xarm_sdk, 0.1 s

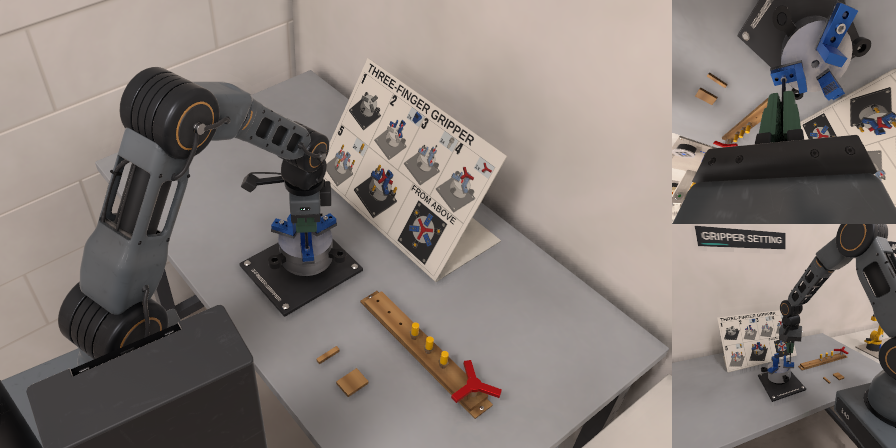R 228 -390 180, 1 0 -100, 90 -44 0, 4. Base. Camera -637 24 1162, 61 -34 -72, -49 -87 -1
arm.set_servo_cartesian([228.2, -390.2, 180.1, 179.7, -0.1, 63.9])
arm.set_gripper_position(40)
base.move(0.0, 0.0, 0.0)

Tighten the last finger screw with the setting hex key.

arm.set_servo_cartesian([228.1, -390.3, 178.9, 180.2, 0.0, 34.4])
arm.set_gripper_position(0)
base.move(-0.1, 0.0, 0.0)
